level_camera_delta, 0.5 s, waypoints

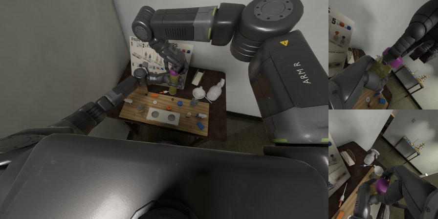R 50 392 392, 1 100 1, 99 -1 -14, 46, tips 14 16 124, 24 77 125, 6 78 125, -10 43 56, -22 42 51. L 90 465 361, 75 13 -65, -66 3 -75, 0, tips 17 -40 120, 20 -51 123, 5 -44 121, -12 -46 120, -28 -62 109. Base. Head 6 64. Camera 1451, 0 90 43, 100 0 0

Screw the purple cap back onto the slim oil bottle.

R500500500500500500507t500497500i500503500m500503500r500498506l500499506 L500500500500500501500t503474488i500518492m500502499r500501500l501501500 E499500
